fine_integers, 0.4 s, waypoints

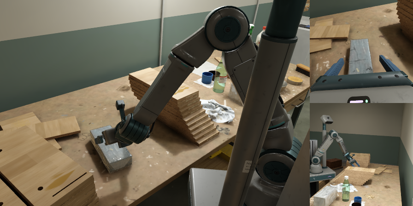R 231 498 88, 63 43 -65, 57 -82 0, 110. Camera -484 320 655, 86 4 -50, 7 -100 4
23096,49790,8827,-25272,-7840,-11717,11000

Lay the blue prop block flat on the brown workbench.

24762,51652,4687,-25199,-7972,-11676,11000
